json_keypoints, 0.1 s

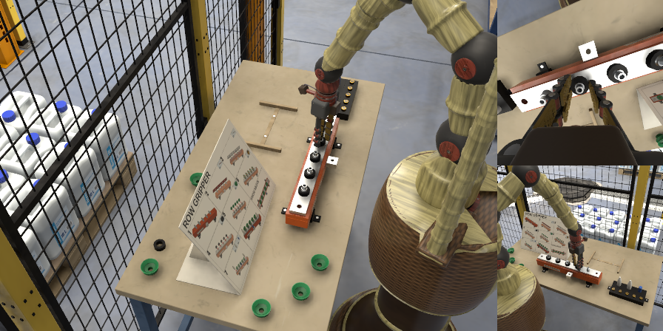R 468 -83 936, 1 0 -100, -5 100 0, 33. Base. Camera -142 1054 2136, 44 -54 -72, -79 -61 -2
{"arm": {"points": [466.7, -82.4, 1055.8, 469.5, -109.2, 935.9, 466.9, -56.3, 935.7]}, "base": [0.0, 0.0, 0.000]}

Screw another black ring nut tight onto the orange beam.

{"arm": {"points": [466.3, -82.6, 1052.4, 468.8, -103.6, 932.4, 466.8, -61.5, 932.4]}}
